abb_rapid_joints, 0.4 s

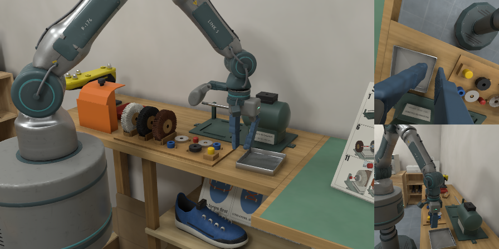R joints 37 37 105 0 38 -48, 457 -326 59, -1 0 -100, -19 98 1, 22. Torso joints 161. Base. Camera -480 -954 569, 70 62 -37, 65 -76 -3
MoveAbsJ [37.4,36.8,105.3,0.0,38.2,-48.4], vmax, fine, tool0;
g_MoveTo 22.2;
Set_torso [161.2];
Set_base [0.0,0.0,0.0];

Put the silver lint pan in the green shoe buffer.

MoveAbsJ [37.6,41.5,105.3,0.0,33.4,-48.7], vmax, fine, tool0;
Set_base [0.2,0.0,0.0];
